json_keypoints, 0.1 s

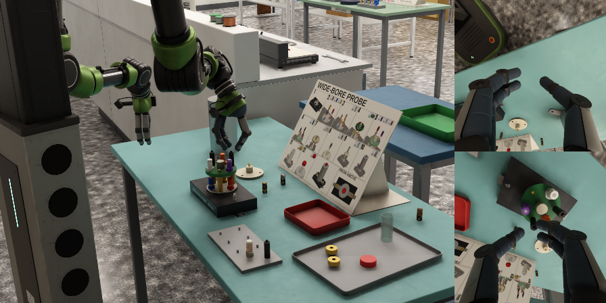R 456 60 924, 1 3 -100, -33 94 3, 19, tips 0 -18 145, 12 17 147, -12 18 146. L 373 392 885, 0 -1 -100, 64 77 0, 30, tips 0 24 145, 12 -23 146, -12 -22 146. Base. Camera -549 -1254 1511, 56 75 -34, 79 -61 -5
{"right": {"points": [455.5, 56.2, 1044.3, 462.7, 41.5, 923.9, 449.8, 78.1, 924.9], "thumb": [0.0, -18.0, 145.4], "index": [11.5, 17.4, 146.6], "middle": [-11.5, 18.3, 146.4]}, "left": {"points": [372.8, 392.7, 1005.3, 388.7, 411.2, 885.2, 356.9, 372.8, 885.5], "thumb": [0.0, 24.1, 144.9], "index": [11.5, -23.1, 146.4], "middle": [-11.5, -22.4, 146.4]}, "base": [0.0, 0.0, 0.000]}

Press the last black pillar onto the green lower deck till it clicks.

{"right": {"points": [438.2, 14.9, 1052.6, 444.1, -0.2, 932.2, 434.2, 37.0, 933.2], "index": [11.5, 18.0, 146.5], "middle": [-11.5, 17.8, 146.4]}, "left": {"points": [372.6, 392.2, 1005.6, 388.6, 410.9, 885.5, 356.8, 372.5, 885.7], "thumb": [0.0, 23.6, 144.8], "index": [11.5, -23.2, 146.3], "middle": [-11.5, -22.4, 146.2]}, "base": [0.1, -0.1, 0.000]}
